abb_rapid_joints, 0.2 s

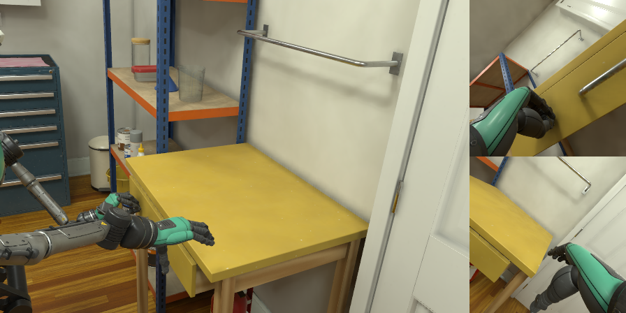R joints 19 95 -40 132 3 -30 86, 464 -282 941, 41 8 -91, 89 16 42, 96, tips 15 -10 124, 21 104 125, 4 105 126, -13 105 122, -27 100 105. L joints 25 41 -75 69 -95 -76 152, 511 255 764, 95 0 -30, -30 0 -95, 0, tips 13 -38 124, 22 -47 124, 4 -48 124, -13 -51 121, -28 -53 109. Torso joints 278. Base. Camera 140 -1018 1515, 47 80 -38, 87 -48 7
T_ROB_R: MoveAbsJ [18.6,94.5,-40.1,132.3,2.8,-30.2,86.5], vmax, fine, tool0;
T_ROB_R: g_MoveTo 96.0;
T_ROB_R: Set_thumb [15.2,-10.3,123.6];
T_ROB_R: Set_index [21.1,103.9,124.8];
T_ROB_R: Set_middle [3.9,104.6,125.5];
T_ROB_R: Set_ring [-12.8,104.9,121.8];
T_ROB_R: Set_little [-26.9,99.7,104.7];
T_ROB_L: MoveAbsJ [24.8,41.0,-75.0,69.4,-95.2,-75.9,152.5], vmax, fine, tool0;
T_ROB_L: g_MoveTo 0.0;
T_ROB_L: Set_thumb [13.3,-38.3,123.8];
T_ROB_L: Set_index [21.6,-46.6,123.8];
T_ROB_L: Set_middle [3.8,-48.0,124.4];
T_ROB_L: Set_ring [-13.0,-51.2,121.4];
T_ROB_L: Set_little [-27.9,-53.2,109.2];
Set_torso [277.6];
Set_base [0.0,0.0,0.0];

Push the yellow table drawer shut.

T_ROB_R: MoveAbsJ [18.5,94.1,-39.9,131.9,3.5,-30.1,85.6], vmax, fine, tool0;
T_ROB_R: Set_thumb [15.3,-10.4,123.8];
T_ROB_R: Set_index [21.1,103.8,125.2];
T_ROB_R: Set_middle [3.8,104.4,125.6];
T_ROB_R: Set_little [-27.9,102.9,102.5];
T_ROB_L: MoveAbsJ [27.3,38.4,-74.6,64.8,-95.2,-73.8,154.2], vmax, fine, tool0;
T_ROB_L: Set_thumb [13.7,-41.5,122.8];
T_ROB_L: Set_index [22.3,-50.2,125.4];
T_ROB_L: Set_middle [3.7,-48.8,125.0];
